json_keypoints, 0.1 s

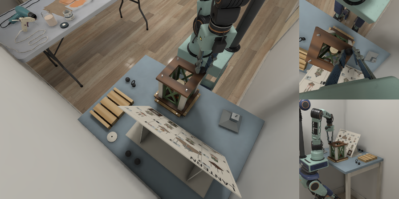R 262 107 220, 0 0 -100, -71 70 0, 26. Base. Camera 692 203 698, -33 -33 -88, -63 78 -6
{"arm": {"points": [261.7, 106.5, 340.2, 277.9, 90.6, 220.1, 245.1, 123.1, 220.2]}, "base": [0.0, 0.0, 0.000]}

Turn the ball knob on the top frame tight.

{"arm": {"points": [261.7, 106.4, 340.2, 264.5, 97.1, 220.2, 259.0, 116.3, 220.3]}, "base": [-0.1, 0.0, 0.000]}
